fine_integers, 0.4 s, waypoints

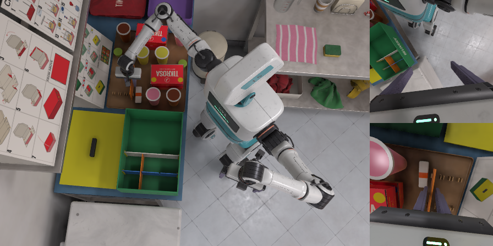R 337 -494 67, 0 0 -100, 76 -65 0, 25. L 298 273 494, 0 0 -100, -50 87 0, 128. Base. Camera 594 260 1836, -19 -22 -96, -80 60 3
33683,-49436,6720,28487,13213,47,2533,29818,27268,49444,-8146,30339,-8,12800,0,0,0

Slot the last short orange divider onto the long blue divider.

33671,-49472,5647,28489,13197,40,33,29806,27281,49442,-8147,30340,-7,12800,-1,-1,-1
